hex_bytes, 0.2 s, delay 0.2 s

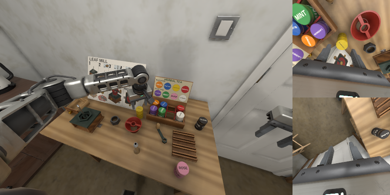R 440 342 154, 0 100 0, -80 0 60, 49. L -37 405 373, -6 99 14, -93 0 -38, 62. Base. Head 9 43. Camera 515, 0 68 73, 100 0 0

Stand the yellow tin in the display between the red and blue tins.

8008008008008008008CE80480C89B8008008006EE800800800800800
